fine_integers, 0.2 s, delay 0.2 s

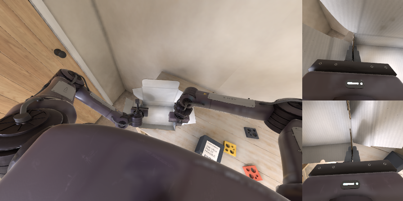R 369 -56 847, -4 -2 -100, 26 -97 1, 3. L 418 205 826, 71 19 -68, 26 -97 0, 2. Base. Camera 117 24 1500, 48 17 -86, 34 -94 0
36872,-5602,84698,31006,4023,-621,262,41841,20537,82606,-27618,-3615,-12138,231,0,0,0

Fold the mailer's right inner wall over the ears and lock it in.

37645,-5557,84468,30948,4021,-1159,32,41922,20466,82362,-27831,-3651,-11789,0,6,17,2
